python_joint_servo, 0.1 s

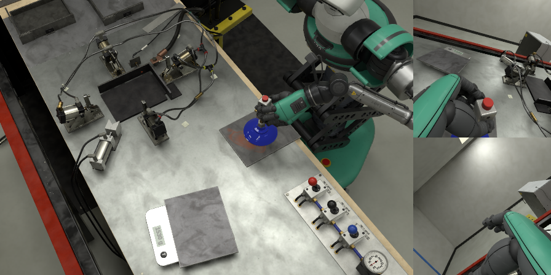R joints 96 37 -19 126 46 -85 112, 504 -107 439, 55 83 -12, 83 -52 20, 96, tips 15 -12 123, 21 106 124, 4 106 125, -13 107 122, -28 104 102. L joints 118 86 -80 140 72 -52 103, 501 150 151, 28 -73 -63, -94 -35 -1, 24, tips 15 -22 124, 20 -61 126, 3 -61 125, -13 -61 121, -27 -57 109. Torso joints 118. Camera 1019 755 1200, -26 -48 -84, -86 52 -3
right.servo_j([1.682, 0.652, -0.328, 2.192, 0.805, -1.492, 1.954])
right.gripper.move(0.096)
right.move_thumb(0.015, -0.012, 0.123)
right.move_index(0.021, 0.106, 0.124)
right.move_middle(0.004, 0.106, 0.125)
right.move_ring(-0.013, 0.107, 0.122)
right.move_little(-0.028, 0.104, 0.102)
left.servo_j([2.067, 1.503, -1.394, 2.444, 1.264, -0.902, 1.794])
left.gripper.move(0.024)
left.move_thumb(0.015, -0.022, 0.124)
left.move_index(0.020, -0.061, 0.126)
left.move_middle(0.003, -0.061, 0.125)
left.move_ring(-0.013, -0.061, 0.121)
left.move_little(-0.027, -0.057, 0.109)
torso.move(0.118)

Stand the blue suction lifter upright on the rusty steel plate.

right.servo_j([1.683, 0.650, -0.332, 2.190, 0.801, -1.491, 1.955])
left.servo_j([2.058, 1.505, -1.400, 2.445, 1.257, -0.898, 1.791])
left.gripper.move(0.010)
left.move_thumb(0.016, -0.054, 0.113)
left.move_index(0.020, -0.042, 0.119)
left.move_middle(0.004, -0.051, 0.121)
left.move_ring(-0.012, -0.057, 0.120)
